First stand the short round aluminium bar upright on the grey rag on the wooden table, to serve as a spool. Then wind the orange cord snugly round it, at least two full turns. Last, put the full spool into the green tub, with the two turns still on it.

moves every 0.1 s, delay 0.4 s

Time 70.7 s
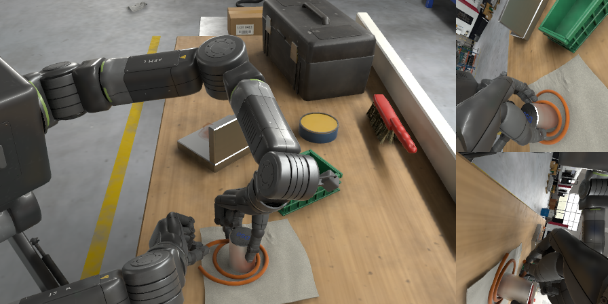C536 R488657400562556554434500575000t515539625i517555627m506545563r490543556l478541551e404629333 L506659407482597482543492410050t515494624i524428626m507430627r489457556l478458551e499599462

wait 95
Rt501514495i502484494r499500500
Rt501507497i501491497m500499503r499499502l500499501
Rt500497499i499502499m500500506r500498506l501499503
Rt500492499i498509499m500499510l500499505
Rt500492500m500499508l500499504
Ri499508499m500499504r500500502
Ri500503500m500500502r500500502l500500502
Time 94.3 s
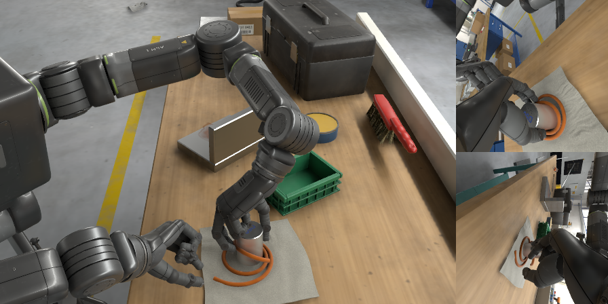C536 R488654385571570503496500600009t515530625i516563625m506544574r490541566l478540559e391608320 L508659407513597478597492523049t514494624i524429627m507430628r489457556l478458551e496602489

R514517510503502500500
R510512507503501500500
R504505504
hold
hold
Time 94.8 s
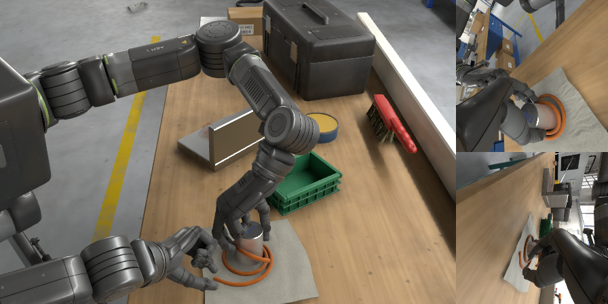C536 R495662389571571503500496600009t515530625i516563625m506544574r490541566l478540559e396613324 L508659407513597478597492523049t514494624i524429627m507430628r489457556l478458551e496602489

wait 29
R499501502
R499503503
R499505504
R499505502
R499505501
R498505500
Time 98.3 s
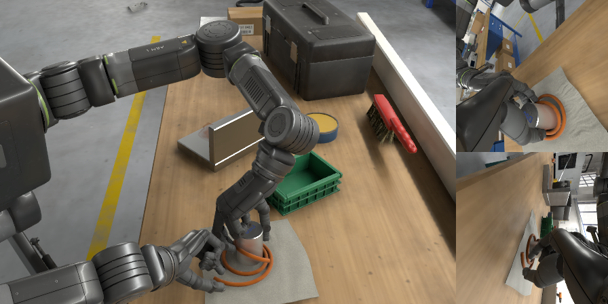C536 R497665390571571504500494600009t515530625i516563625m506544574r490541566l478540559e399617326 L508659407513597478597492523049t514494624i524429627m507430628r489457556l478458551e496602489

hold
Rt501501500
R499500500
hold
hold
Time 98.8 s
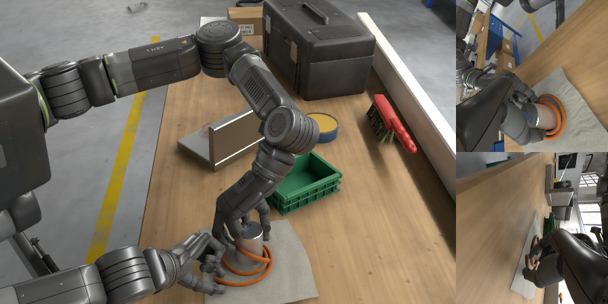C536 R497668391571571504500494600009t514530624i516563625m506544574r490541566l478540559e399618327 L508659407513597478597492523049t514494624i524429627m507430628r489457556l478458551e496602489

Rt503500500
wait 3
Rt503502500i500498500
Rt502505500i500495500
Rt501505500
Rt501505500i500495500
Rt502505500i501495500
Rt502505500i501494500
Rt502505500i501494500
Rt501506500i501493499
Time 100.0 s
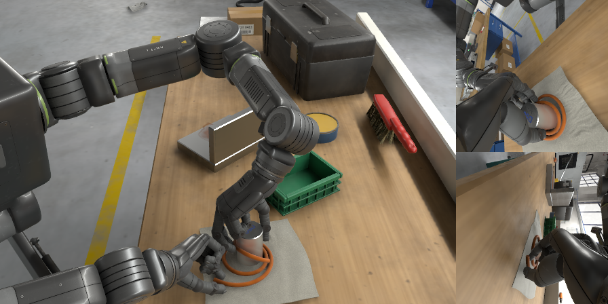C536 R497668391571571504500494600004t514533624i516560626m506544574r490541566l478540559e399618327 L508659407513597478597492523049t514494624i524429627m507430628r489457556l478458551e496602489

Rt501507500i501492498
Rt501509499i500495499
Rt501507498i501492498
Rt502511496i502487496m500500498r500500499l501500499
Rt503515494i503482494m500500497r500500497l501500497
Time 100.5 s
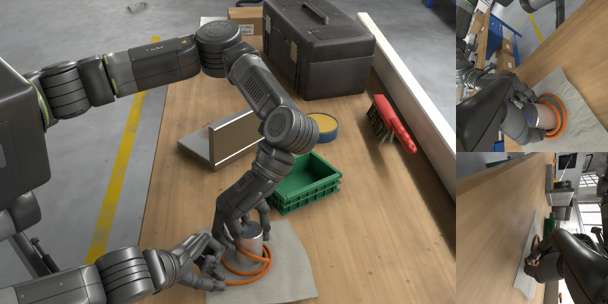C536 R497668392571571504500494600000t514536625i516556627m506544574r490541566l478540559e399618327 L508659407513597478597492523049t514494624i524429627m507430628r489457556l478458551e496602489

Rt502516495i503482494m500500497
Rm500500497r500500497
Rm500500497r500500497l500500498
Rt502517494m500500497l500500498
Rm500500497r500500497l500500498
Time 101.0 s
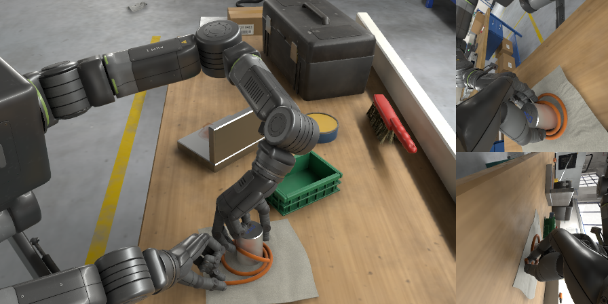C536 R497668392571571504500494600000t514537625i516554626m506544572r490541564l479540557e399618327 L508659407513597478597492523049t514494624i524429627m507430628r489457556l478458551e496602489

Rm500500497r500500497l500501498
Rm500500497l500501498
Rm500500497r500501497l500501498
Rm500500497l500501498
Rm500501498
Rr499501499
Rm500501499
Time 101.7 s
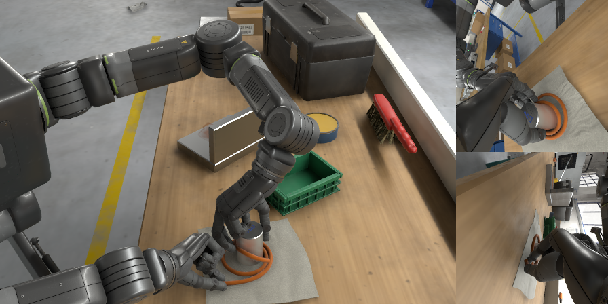C536 R497668392571571504500494600000t514537625i516554626m506544566r490540558l479541553e399618327 L508659407513597478597492523049t514494624i524429627m507430628r489457556l478458551e496602489

Rr499502499
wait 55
R498497499
R497494498
R497490497
R496488497 L498497500500499499500
R495490498499500499500 L498497500500495499500
R493493498497499500500 L498497499500490500500
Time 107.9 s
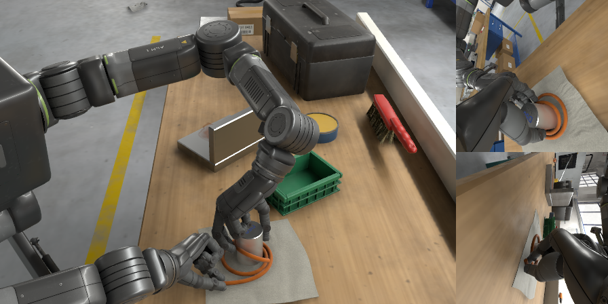C536 R497668391571571504500494600000t514537626i516554626m506545562r490543556l478542551e399618327 L508659407513597478597492523049t514494624i524429627m507430628r489457556l478458551e496602489

R492495497497498500500 L499498498500483500500
R491495497497498500500 L499498497500478500500
R491496497497498500500 L499498497500474499500
R491495497497498500500 L498497497500472500500e494497516
R492496499498497499500 L499497497500470500500
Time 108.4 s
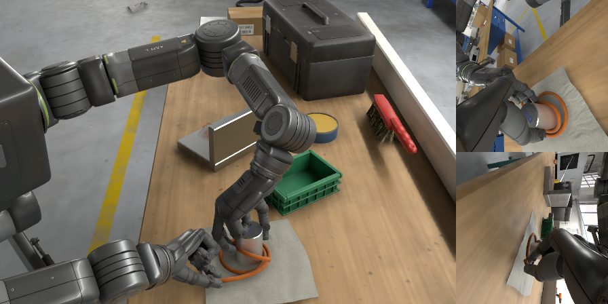C536 R495664390571571503500496600000t514537626i516554626m506545562r490543556l478542551e398615325 L508659407515597479595492531049t514494624i524429627m507430628r489457556l478458551e496602491

R493496502 L499497496500470500500
R494498503500498499500 L500498496500470500500
R495497503500498498500 L500498497500470500500
R494497503500497498500 L501497497500470500500e495492507
R494496503500497498500 L500497497500470500500
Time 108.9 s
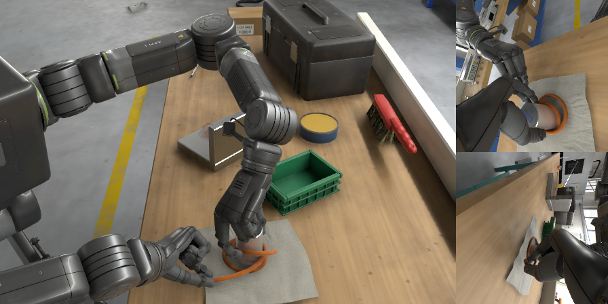C536 R492662389571570503495500600000t514537626i516554626m506545562r490543556l478542551e396612324 L508659406523597489570492570049t514494624i524429627m507430628r489457556l478458551e493602498

R495496503500498498500 L501497497500470499500e499498502
R496496504501498498500 L501497497500470499500
R496497505501498498500 L501498499500470500500
R497496505500497498500 L502497498500470500500
R497496505500497497500 L502497499500469500500
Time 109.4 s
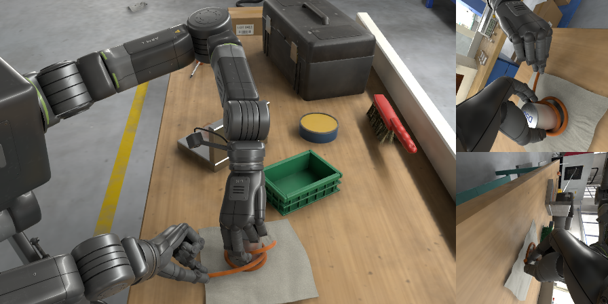C536 R489661391573569506492500600000t514537626i516554626m506545562r490543556l478542551e395613323 L509659405525597501527492596049t514494624i524429627m507430628r489457556l478458551e491599501

R497496505 L502497499500469500500
R497496504500498498500 L502498499500470500500
R498495504500498497500 L502498499500470500500e504488482
R499496504501498497500 L502498500500470500500
R499495504501499497500 L502497500500470500500
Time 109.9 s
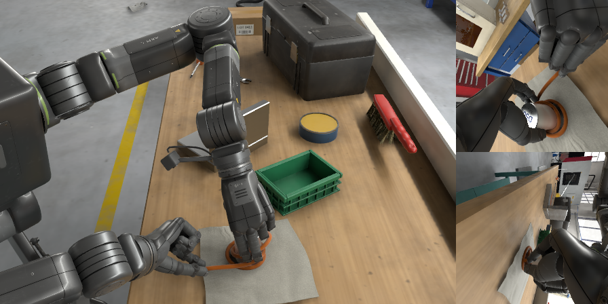C536 R489660393575566509487500599000t514537626i516554626m506545562r490543556l478542551e394614322 L511659404522597514477492597049t514494624i524429627m507430628r489457556l478458551e492598499

R500494504501498497500 L502497500500471500500
R500494505500498497500 L502497501500474500500
R500495505500498497500 L501498501500479500500
R500495505500499497500 L500498501500485500500
R499496503
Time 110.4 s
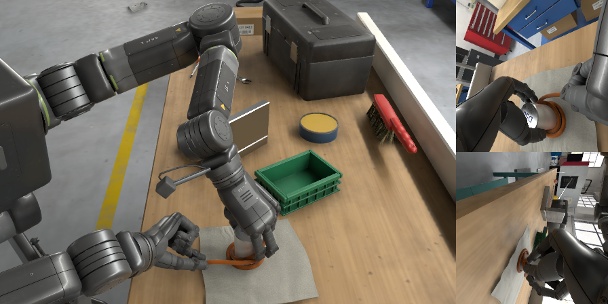C536 R489658395577562512485500599000t514537626i516554626m506545562r490543556l478542551e394616322 L512659405512597522432492573049t514494624i524429627m507430628r489457556l478458551e494594491

L499497500500497500500
R498498500500500499500
hold
hold
hold
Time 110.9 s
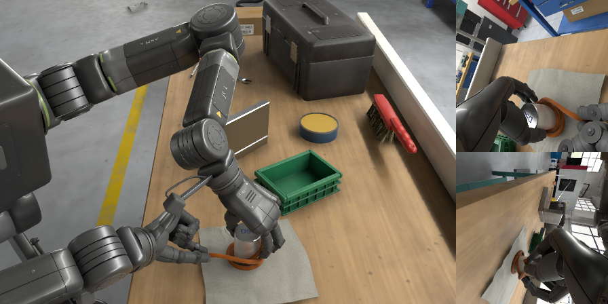C536 R489656397579559514483500598000t514537625i516554626m506545562r490543556l478542551e395616322 L513659405506597524415492553049t514494624i524429627m507430628r489457556l478458551e495592484

hold
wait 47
R500491501 L499490500
R501483502 L499483501e497491501
R501476503 L500475501
R501474503 L500473502
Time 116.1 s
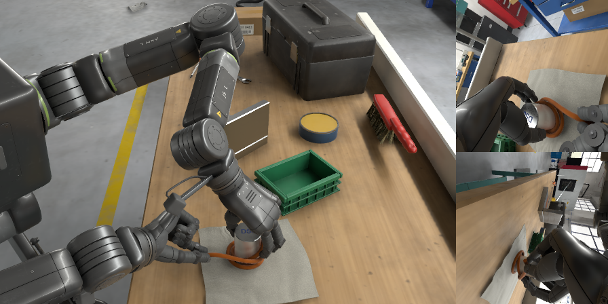C536 R489656397580559514483500599000t514537626i516554626m506545562r490543556l478542551e395616322 L513659405506597524415492552049t514494624i524429627m507430628r489457556l478458551e495592484

R502475505501499499500 L501473504
R505475508501499498500 L504475509
R509483517501498496500 L509481518
R513488526501498494500 L513487527
R516495533501498493500 L516493533
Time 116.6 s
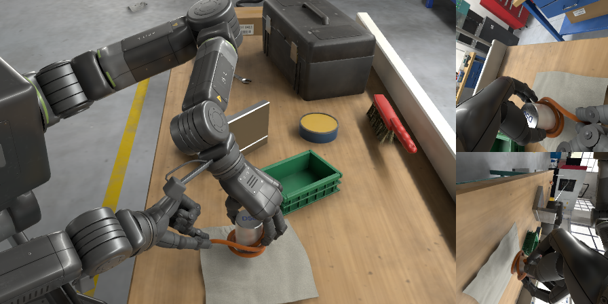C536 R490648398580559514483500598000t514537626i516554626m506545562r490543556l478542551e395612323 L513650406506597524415492552049t514494624i524429627m507430628r489457556l478458551e494588485

R517498534501498493500 L517496535
R516500534501497493500 L517497535e490514531
R516500534502497493500 L518497535
R517499534502497492500 L517497534
R517499534502498492500 L517497535
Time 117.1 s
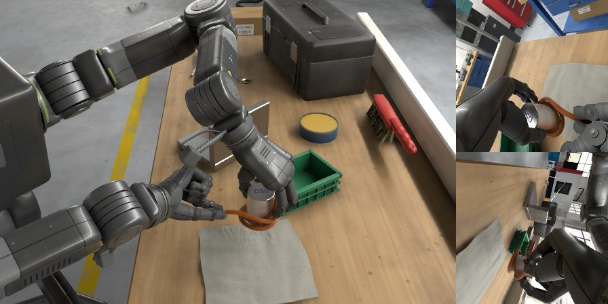C536 R497641409584552517479500598000t514537625i516554626m506545562r490543556l478542551e401610329 L519644417506597524415492552049t514494624i524429627m507430628r489457556l478458551e491591496

R517499535502498492500 L518497535
R517500535502498493500 L518498535
R517500534502497493500 L518498535
R516500533502497493500 L516497534
R513500527501498494500 L513497529
